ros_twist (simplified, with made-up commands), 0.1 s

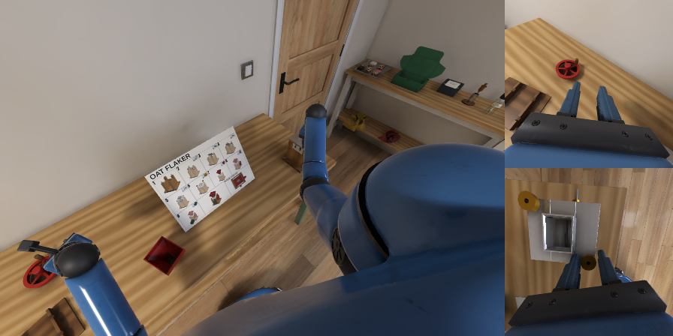R 552 -600 169, 10 -20 -98, -89 -45 0, 34. L 533 387 215, 61 55 -57, 67 -74 0, 33. Base. Camera 97 -37 832, 55 -30 -78, -48 -88 0

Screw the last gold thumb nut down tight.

right_twist: {linear: {x: 0.007, y: 0.001, z: 0.003}, angular: {x: 0.55, y: 0.29, z: -0.04}}
right_gripper: {position: 0.034}
left_twist: {linear: {x: 0.000, y: 0.000, z: 0.000}, angular: {x: 0.00, y: 0.00, z: 0.00}}
left_gripper: {position: 0.033}
cmd_vel: {linear: {x: 0.000, y: 0.000}, angular: {z: 0.00}}
